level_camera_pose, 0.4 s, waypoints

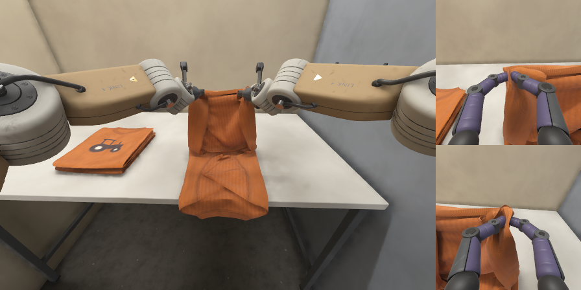R 122 156 623, -1 20 98, 100 0 1, 0, tips 0 -10 144, 0 6 143. L -101 154 628, -1 19 98, 100 0 1, 0, tips 0 11 143, 0 -5 142. Base. Head 0 31. Camera 1218, 0 53 85, 100 0 0
R531539406499520598600500501000t500500500i500500500 L475538407499519598600500501000t500500500i500500500 B500500500 E500500

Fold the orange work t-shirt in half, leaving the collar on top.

R531544396499516599600499501000t500528482i500462471 L474543397499514599600500501000t500472483i500535475 E500501
